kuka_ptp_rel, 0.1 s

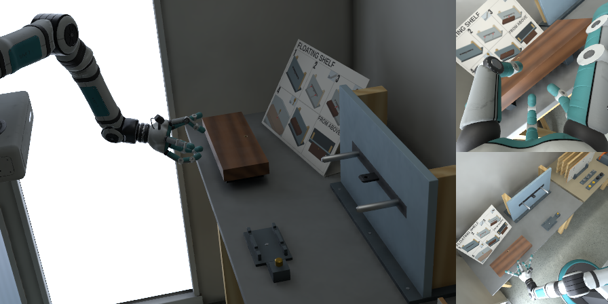R joints -59 85 72 81 -71 154, 583 411 83, 94 -25 -23, -23 2 -97, 62, tips 0 -39 147, 113 -37 129, 23 32 147, -23 32 147, -113 -37 129. Torso joints 899. Base. Camera 401 -1422 1002, 13 88 -46, 98 -19 -9

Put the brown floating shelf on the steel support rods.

PTP_REL {A1 0.66, A2 2.37, A3 -3.54, A4 -0.47, A5 -0.31, A6 -0.98}
GRIP(61.7)
